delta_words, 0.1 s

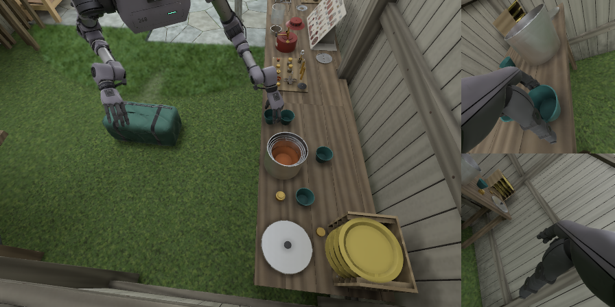R -494 773 635, 4 83 -55, 58 -47 -66, 96, tips 15 -12 123, 26 105 124, 5 106 125, -16 106 122, -40 102 103. L 215 990 842, 0 100 0, -41 0 91, 96, tips 15 10 124, 26 -102 126, 5 -104 125, -11 -40 66, -27 -37 60. Base. Camera 1867, -1 86 51, 100 2 0

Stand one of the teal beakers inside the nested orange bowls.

R right 0t500500500i500500500m500500500r500500500l500500500 L down 1 tipaway 0t500496501i500499500m500501500r500500500l500500500
